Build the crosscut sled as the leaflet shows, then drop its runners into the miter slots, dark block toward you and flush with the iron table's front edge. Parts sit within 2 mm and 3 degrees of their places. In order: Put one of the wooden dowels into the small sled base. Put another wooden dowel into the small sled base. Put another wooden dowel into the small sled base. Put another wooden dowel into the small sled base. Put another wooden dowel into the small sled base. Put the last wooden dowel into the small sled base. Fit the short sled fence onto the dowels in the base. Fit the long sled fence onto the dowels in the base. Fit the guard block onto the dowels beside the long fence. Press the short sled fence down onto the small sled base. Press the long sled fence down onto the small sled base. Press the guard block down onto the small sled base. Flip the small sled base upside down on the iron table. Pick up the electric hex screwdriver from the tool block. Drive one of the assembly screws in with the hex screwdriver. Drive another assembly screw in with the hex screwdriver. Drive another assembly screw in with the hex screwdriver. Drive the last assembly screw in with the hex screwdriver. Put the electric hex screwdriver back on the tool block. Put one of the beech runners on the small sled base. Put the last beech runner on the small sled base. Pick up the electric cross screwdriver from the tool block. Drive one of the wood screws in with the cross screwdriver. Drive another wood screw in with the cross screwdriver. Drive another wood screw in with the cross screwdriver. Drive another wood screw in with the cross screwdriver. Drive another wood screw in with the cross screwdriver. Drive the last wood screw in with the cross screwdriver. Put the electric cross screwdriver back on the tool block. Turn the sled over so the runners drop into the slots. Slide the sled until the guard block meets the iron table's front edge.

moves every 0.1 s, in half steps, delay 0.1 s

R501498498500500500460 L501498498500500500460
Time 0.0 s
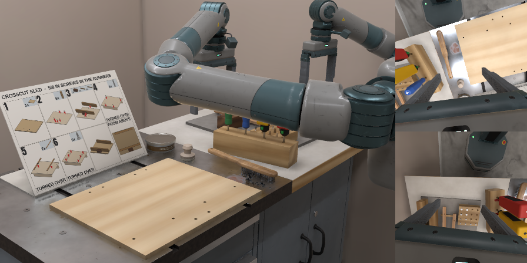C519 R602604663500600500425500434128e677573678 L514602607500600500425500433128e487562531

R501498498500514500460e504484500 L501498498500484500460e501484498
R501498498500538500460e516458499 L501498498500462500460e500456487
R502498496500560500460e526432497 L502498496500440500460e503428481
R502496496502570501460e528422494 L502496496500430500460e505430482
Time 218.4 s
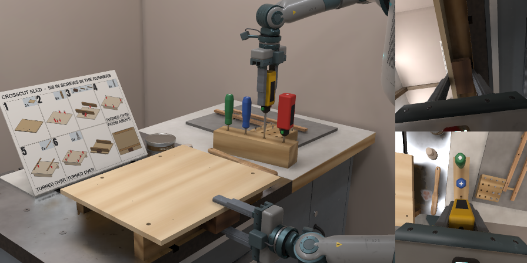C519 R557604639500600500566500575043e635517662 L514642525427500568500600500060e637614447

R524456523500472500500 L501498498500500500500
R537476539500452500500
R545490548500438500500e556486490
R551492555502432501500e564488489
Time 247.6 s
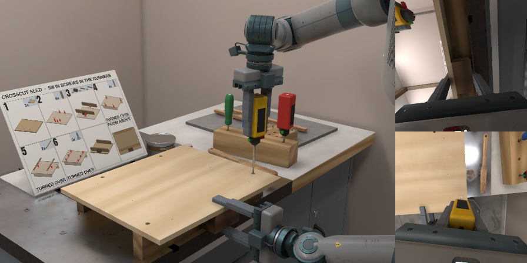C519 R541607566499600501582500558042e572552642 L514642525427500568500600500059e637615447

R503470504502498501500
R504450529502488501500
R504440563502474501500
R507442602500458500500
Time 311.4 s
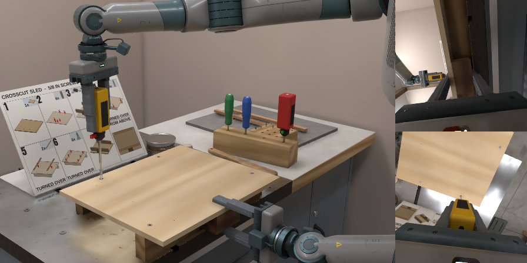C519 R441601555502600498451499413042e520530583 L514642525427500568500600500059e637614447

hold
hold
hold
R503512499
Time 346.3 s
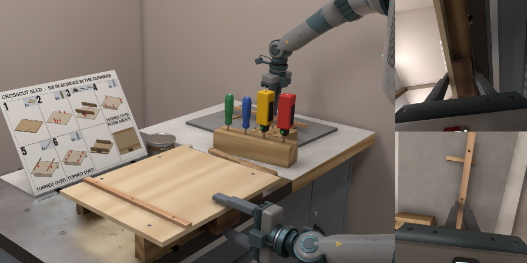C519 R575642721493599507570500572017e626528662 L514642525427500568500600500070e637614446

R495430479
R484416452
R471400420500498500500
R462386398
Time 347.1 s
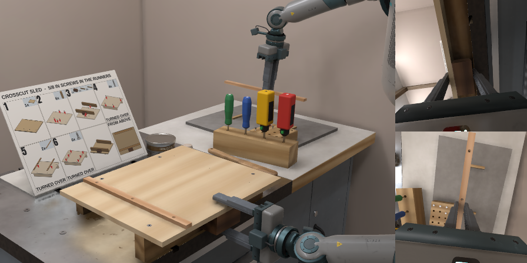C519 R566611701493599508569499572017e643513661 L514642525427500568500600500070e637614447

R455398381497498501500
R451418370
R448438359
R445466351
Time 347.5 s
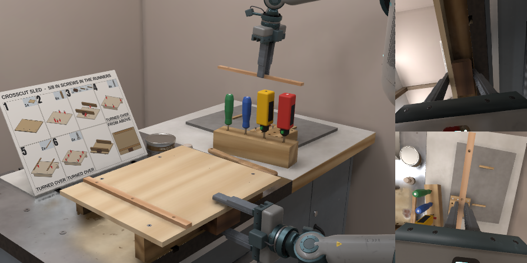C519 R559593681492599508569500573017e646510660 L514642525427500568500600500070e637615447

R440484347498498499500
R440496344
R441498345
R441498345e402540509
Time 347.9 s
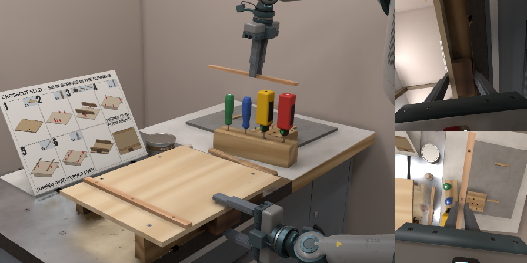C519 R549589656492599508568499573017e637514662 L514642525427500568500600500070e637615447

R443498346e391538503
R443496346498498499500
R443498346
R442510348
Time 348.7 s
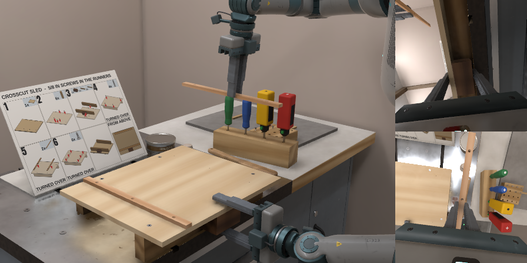C519 R528593604493599507568499574017e594530658 L514642525427500568500600500070e637615447

R459604385e403576440
R461610391
R462610393499498502500
R467602410
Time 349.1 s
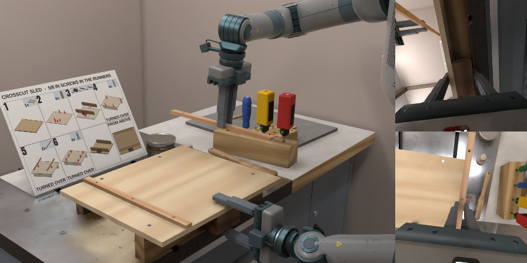C519 R521611584493600507567500574017e576544647 L514642525427500568500600500070e637614447

R476592427
R486574457
R496558480
R500534496
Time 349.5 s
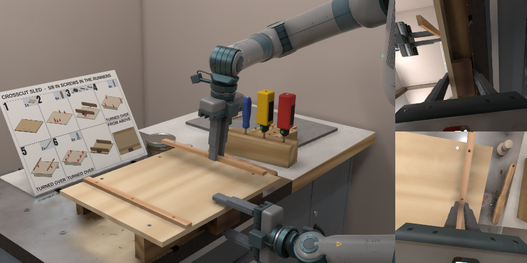C519 R516628571493600507567500575017e567556637 L514642525427500568500600500070e637614447

hold
hold
hold
hold
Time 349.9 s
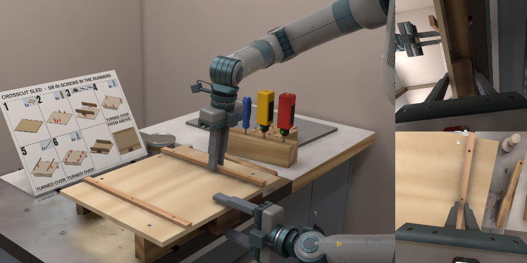C519 R516633570492599506567501575017e567558636 L514642525427500568500600500070e637614447

R501500498
R503504499
R503506499
R503508499
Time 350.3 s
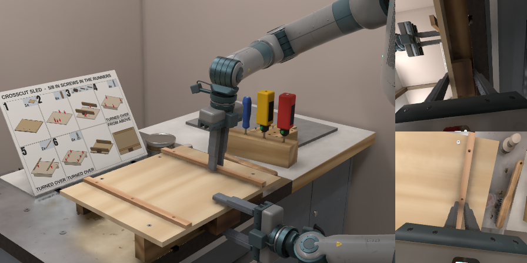C519 R515633570492599506567500575017e567559636 L514642525427500568500600500070e637614447

hold
hold
hold
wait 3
R502498496500500500517
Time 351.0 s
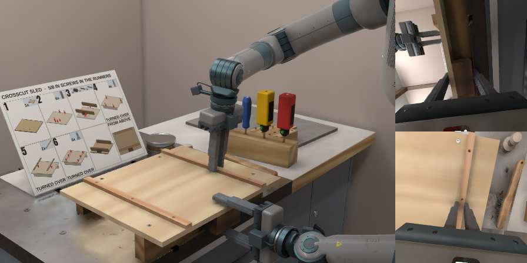C519 R516634571492599506567500575017e568559636 L514642525427500568500600500070e637614447

hold
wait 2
R501496498
R501484498
R501470498e491480504
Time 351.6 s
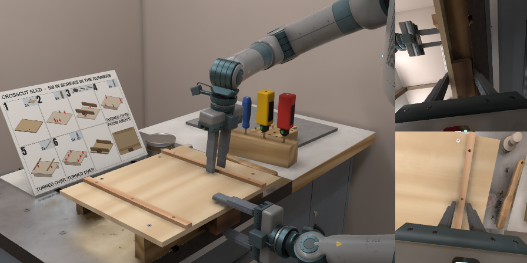C519 R516634570492599506567500575034e568559636 L514642525427500568500600500070e637614447

R501458498
R503452499500500500530
R504444500
R508428506
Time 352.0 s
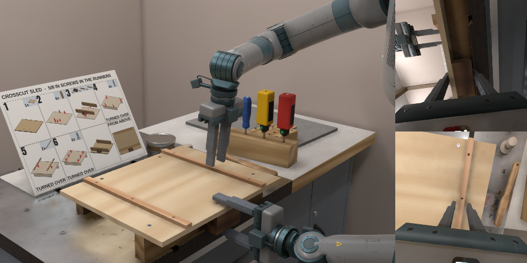C519 R516628570492599506567501575037e567556637 L514642525427500568500600500070e637615447

R517398515501500498500
R527370527499500497500
R534350535497500496500
R540348545497500496500e529410546
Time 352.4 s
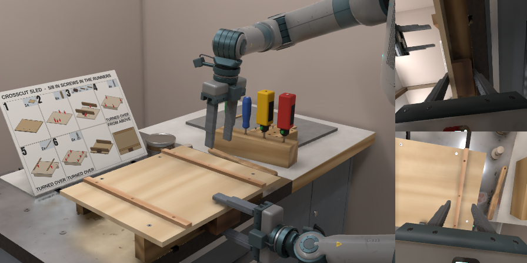C519 R518613573492600506567501575064e567548641 L514642525427500568500600500070e637615447

R555368564498500495500
R574396584498500495500
R591436604496500494500
R602466618496500494500
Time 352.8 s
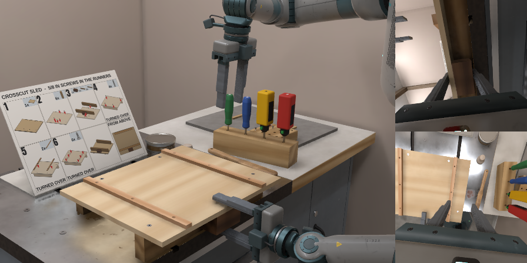C519 R526590583494600505566501575064e576534650 L514642525427500568500600500070e637615447

R608486624496500494500
R607492626
R605492625498500495500
R606492623
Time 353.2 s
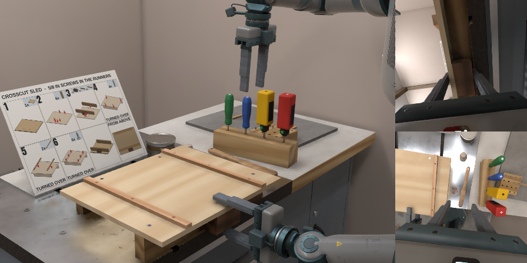C519 R544585605497600502566501575064e607525661 L514642525427500568500600500070e637615446

R604492622497500496500
R601496616497500496500
R577506588
R547516553
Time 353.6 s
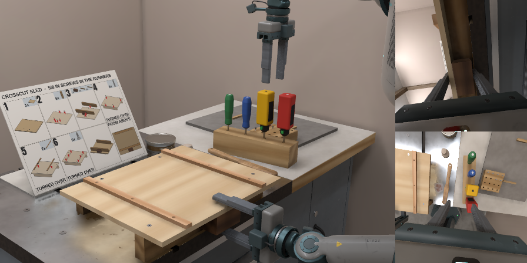C519 R561585627499600500566501575064e639513662 L514642525427500568500600500070e637615446

R520516523
hold
hold
R502498496
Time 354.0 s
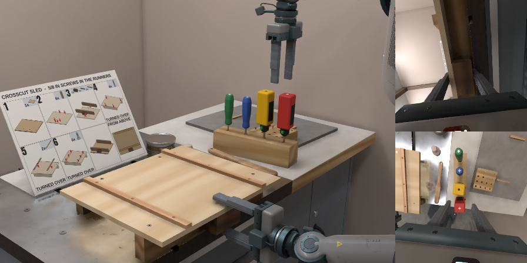C519 R567587634500600500566500575064e647509660 L514642525427500568500600500070e637615446

hold
hold
hold
hold
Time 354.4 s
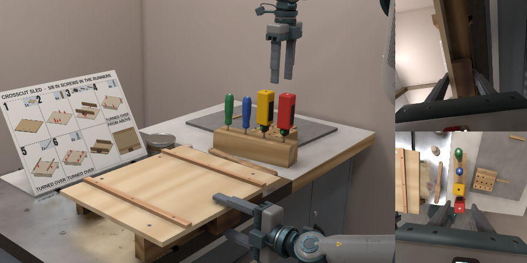C519 R567587634500600500566500575064e647509660 L514642525427500568500600500070e637615446

R511506488
R520516479
R529522470
R529524470
R522528478
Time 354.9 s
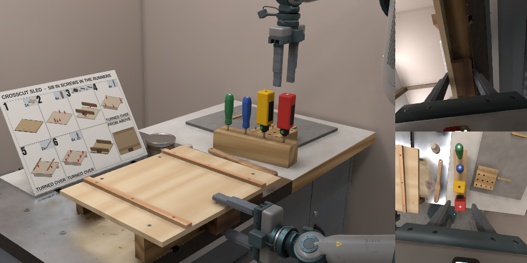C519 R570590631500600500566500575064e648508660 L514642525427500568500600500070e637615446

R513536488
R504552496
R501566498
R501576498
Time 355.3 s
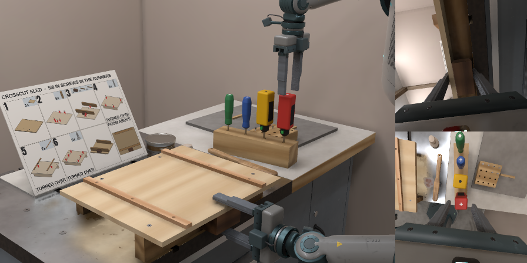C519 R572596629500600500566500575064e648508660 L514642525427500568500600500070e637615446

R501582498500498500500
R502584496
R502582496
R502572496
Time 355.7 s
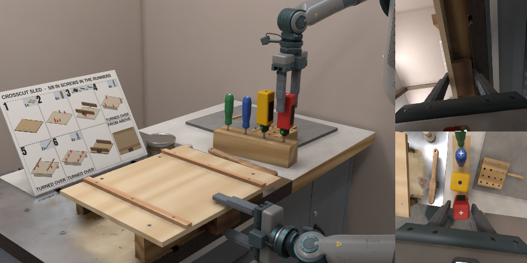C519 R572610629500600500566500575064e644512661 L514642525427500568500600500070e637615446

R501558498
R502536496
hold
hold
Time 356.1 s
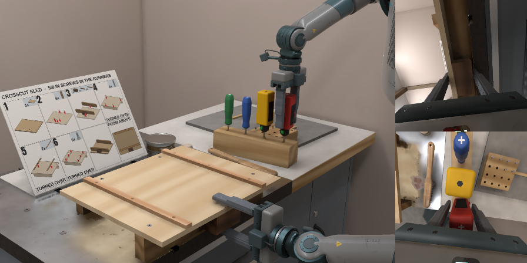C519 R572622629500600500566500575064e640516662 L514642525427500568500600500070e637615446

hold
R501498498500500500460
R501498498500500500460
R501498498500500500460
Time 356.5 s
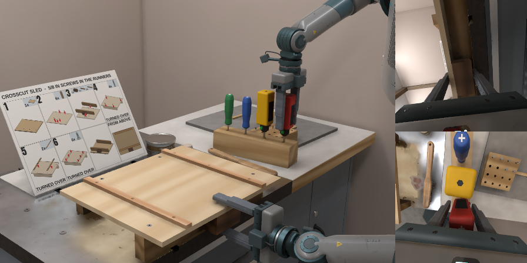C519 R572622629500600500566500575058e640516662 L514642525427500568500600500070e637615446

R503498499500500500490
R504498497500500500490
R504498497500500500490
hold
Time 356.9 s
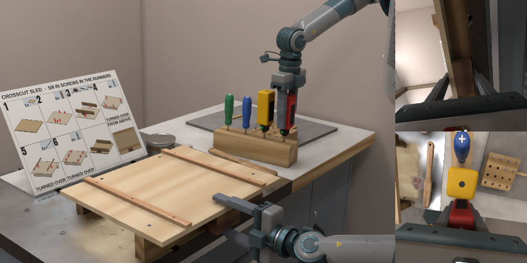C519 R572622629500600500566500575044e640516662 L514642525427500568500600500070e637615446

hold
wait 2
R501456498
R501414498
R501378498e541466494
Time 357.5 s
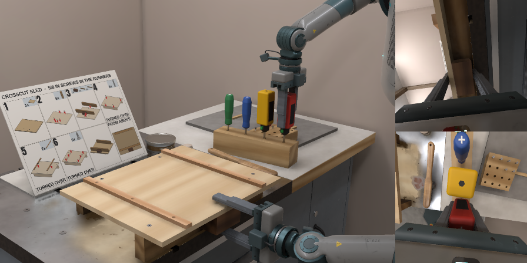C519 R572620629500600499566500575041e640515661 L514642525427500568500600500070e637615446

R504376497502500501490
R506398501500498500490
R512426511500490500490
R530456533500472500500
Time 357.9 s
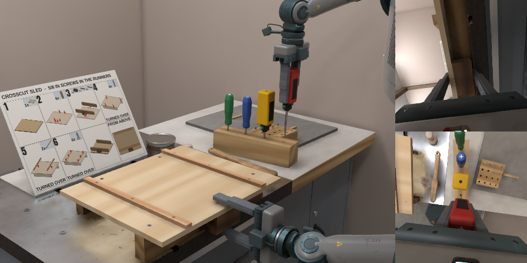C519 R573600629500600500565500576042e648510660 L514642525427500568500600500070e637614447

R550476556500452500500
R565488580500438500500
R565492593500432500500e574458468
R549494599502432501500e556470474
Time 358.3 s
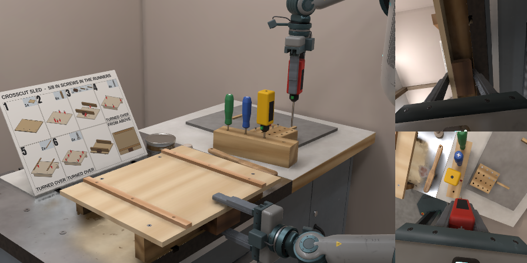C519 R581597640500600499542500591042e658503656 L514642525427500568500600500070e637614447

R525496593502432501500e530488486
R502496586502432501500
R485498582503430499500
R473498585503430499500
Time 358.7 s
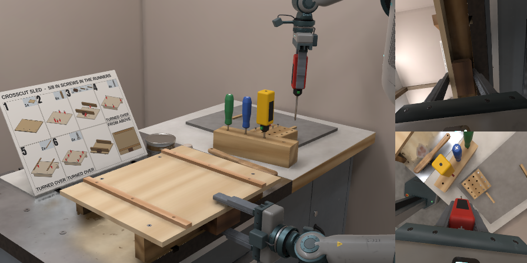C519 R585596656500600499502501600042e665500653 L514642525427500568500600500070e637615446

R466500590503430499500
R463500596502432501500
R462500597502432501500
R461500599502432501500
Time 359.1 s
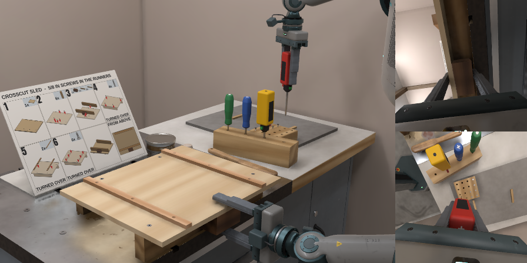C519 R579597673500600499461501592042e659503656 L514642525427500568500600500070e637615446

R461502595502432501500
R469510579502444501500
R477520558502458501500
R488530532502476501500
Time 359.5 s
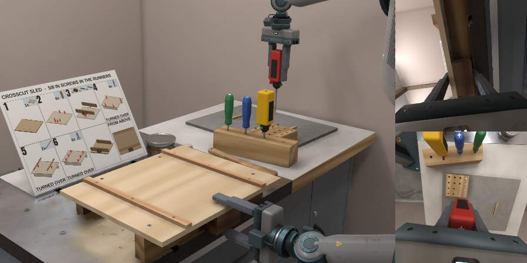C519 R573599689500600499430501571042e650508659 L514642525427500568500600500070e637615446

R496534512
R500524500
R502510496
R502500496
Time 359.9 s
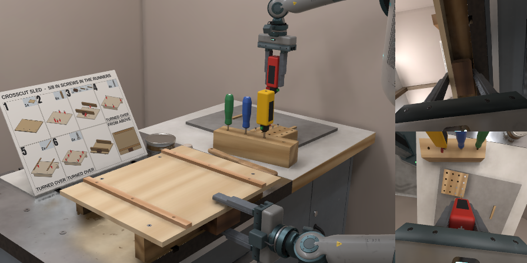C519 R571605692500600500425500566042e646510660 L514642525427500568500600500070e637615446

hold
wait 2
R500494496503484499500
R497494492503468499500
R496494491503454499500
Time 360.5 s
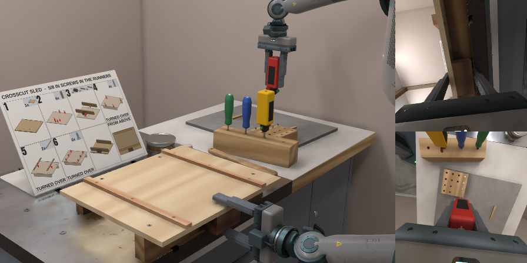C519 R571605691500600500424500565042e646510660 L514642525427500568500600500070e637615446

R497496492501454498500
R499502493500468500500
R500510496500484500500
R502514496
